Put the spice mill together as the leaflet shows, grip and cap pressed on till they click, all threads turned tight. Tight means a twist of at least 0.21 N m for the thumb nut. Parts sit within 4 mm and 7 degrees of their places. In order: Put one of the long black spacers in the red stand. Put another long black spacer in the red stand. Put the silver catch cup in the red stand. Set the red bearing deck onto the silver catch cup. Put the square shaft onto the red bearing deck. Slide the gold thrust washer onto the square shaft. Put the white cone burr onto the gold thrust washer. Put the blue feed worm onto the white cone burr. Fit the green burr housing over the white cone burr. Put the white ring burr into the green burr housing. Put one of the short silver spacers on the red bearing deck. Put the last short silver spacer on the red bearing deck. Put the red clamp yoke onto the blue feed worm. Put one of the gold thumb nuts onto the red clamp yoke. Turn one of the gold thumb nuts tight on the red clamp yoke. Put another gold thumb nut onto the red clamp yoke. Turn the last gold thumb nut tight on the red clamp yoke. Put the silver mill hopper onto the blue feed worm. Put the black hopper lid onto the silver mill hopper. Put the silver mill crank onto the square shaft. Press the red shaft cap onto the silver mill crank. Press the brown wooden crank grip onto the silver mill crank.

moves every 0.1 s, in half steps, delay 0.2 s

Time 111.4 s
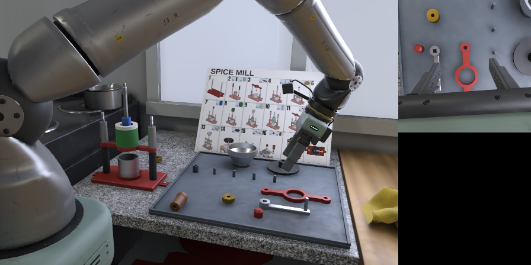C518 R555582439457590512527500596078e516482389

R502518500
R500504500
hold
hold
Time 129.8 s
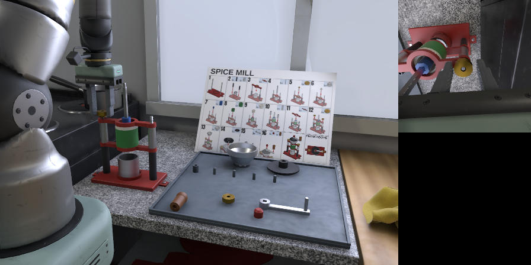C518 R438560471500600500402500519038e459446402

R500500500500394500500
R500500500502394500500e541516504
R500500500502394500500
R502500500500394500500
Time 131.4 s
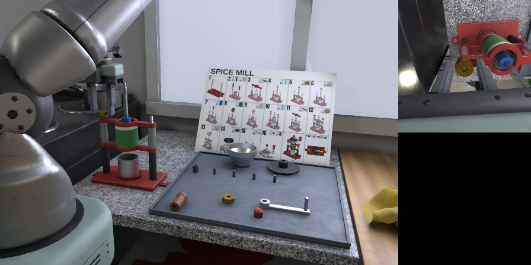C518 R438560471500600500597500475038e492467406

R500500500500502500462
R500500500
hold
hold
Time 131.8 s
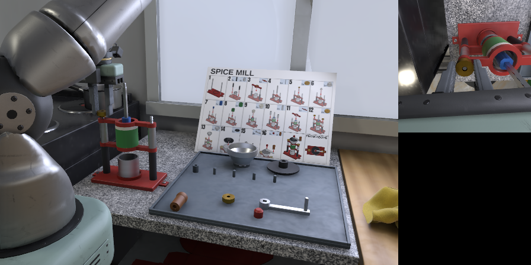C518 R438560471500600500597500476028e492467406

R500500500500502500500
R500500500500536500500
R500500500500580500500
R498500500500602500500e467468493
R498502500500606500500
R498502500500606500500
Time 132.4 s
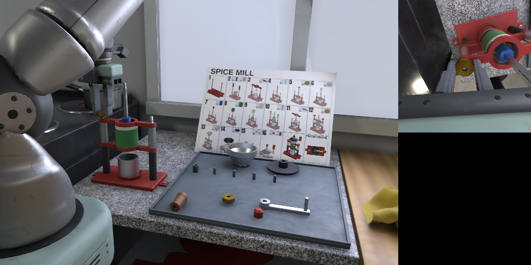C518 R439560471500600500585500448028e489463406

R498502500500606500500
R498502500500606500500
R498502500498606500500
R498502500498606502500e465482497
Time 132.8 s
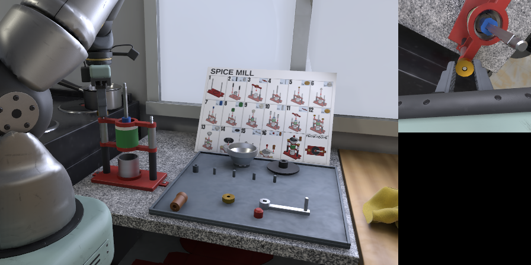C518 R439560471500600500510500400028e477454404

R498502502500606500500
R498502502500606500500
R498502502500606502500
R498502502500608500500e467488499
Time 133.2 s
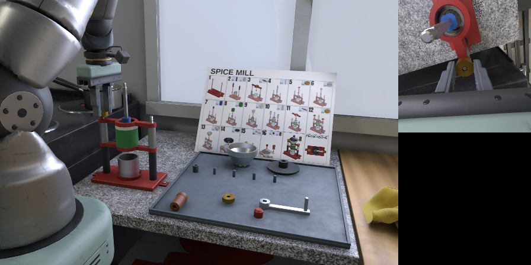C518 R439560470500600500442500419028e471451403

R498502502498608500500
R498502502500606502500
R498502502500604500500
R498502502500606500500
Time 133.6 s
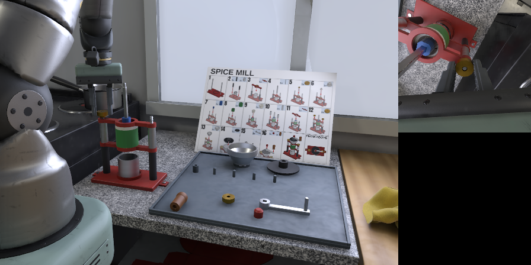C518 R439560470500600500401500488028e463448402

R498502502500606500500
R500502502500606500500
R500502502500606500500e478496499
R500502502500606500500
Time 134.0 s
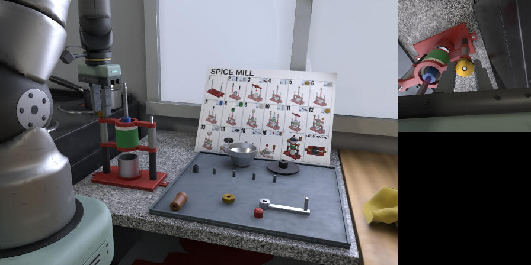C518 R438560470500600500423500564028e455445402

R500502502500606500500
R500504502500608500500
R500504502500608500500
R500504500500606500500
